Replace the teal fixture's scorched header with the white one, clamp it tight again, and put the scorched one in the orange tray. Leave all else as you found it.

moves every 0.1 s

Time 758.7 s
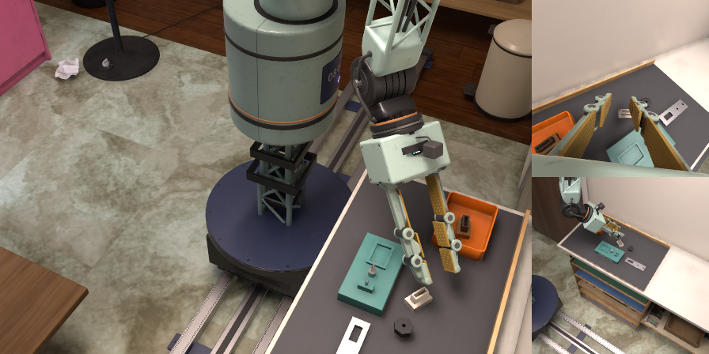C546 R575722411530573438410499456046e552543454

R486509492500490499500
R492509496500494499500
R496507498
R499504499
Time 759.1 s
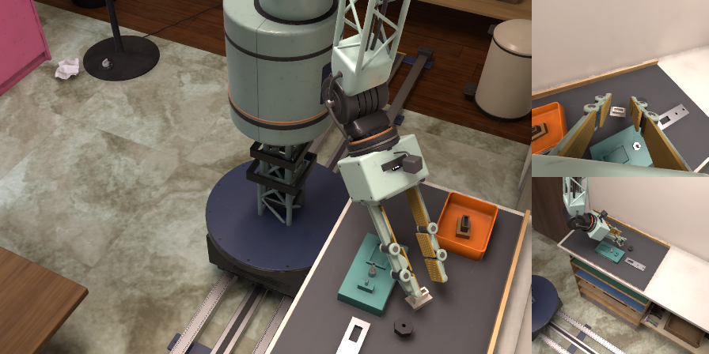C546 R570726408536572441415500447046e542547448

hold
hold
hold
R500506500
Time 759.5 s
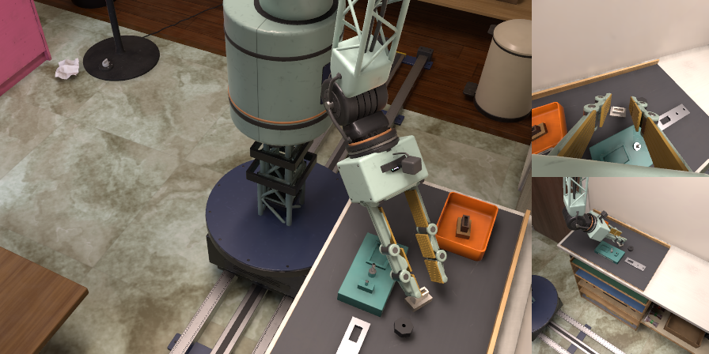C546 R571726408536572441415500447046e541547448

R500512500
R500516500
R500515500
R500511500
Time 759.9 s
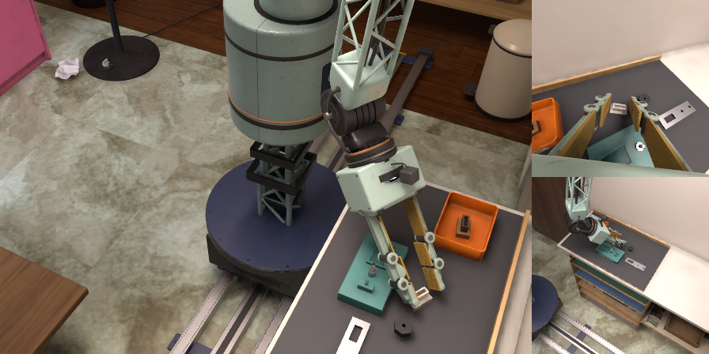C546 R571732408536572441415500447046e542553444

R500508500
hold
R500501500501500500500
R500500501
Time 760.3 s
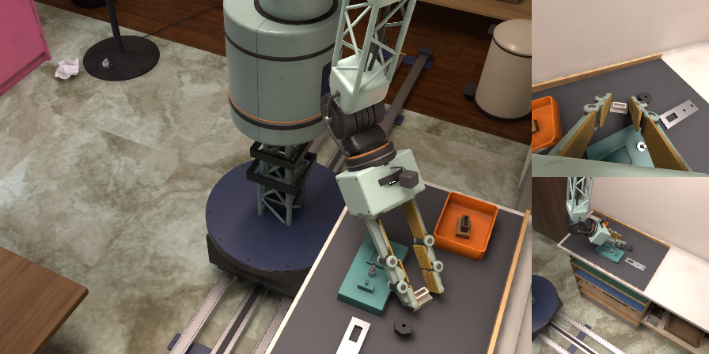C546 R571734408536573442415500447046e542555442

R500500501500500500460
R500500500500500500460
R500500500500500500460
R500500500500500500465
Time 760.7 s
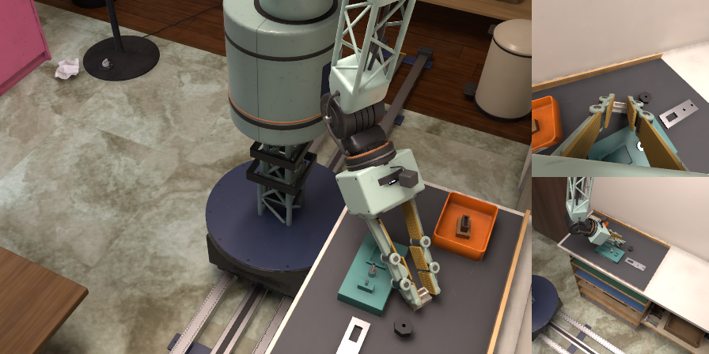C546 R570734408536573442415500447030e542555442

hold
hold
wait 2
R500493501
R498485503500498500500
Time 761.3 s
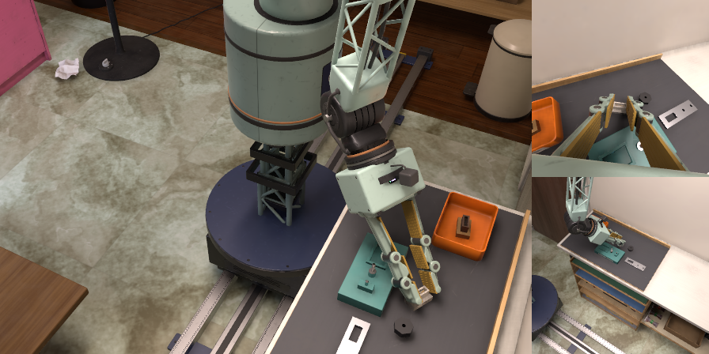C546 R571732409536573442415500447030e542554443

R493478509500493500500
R489476514500488500500
R485480519501484499500
R483487522501482499500
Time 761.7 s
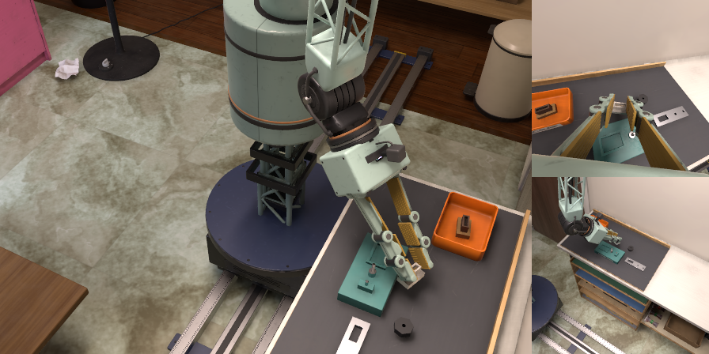C546 R566723415545573448425499433030e531544449

R481493524501481499500
R482497524501481499500
R483500522501481498500
R484503520501482498500
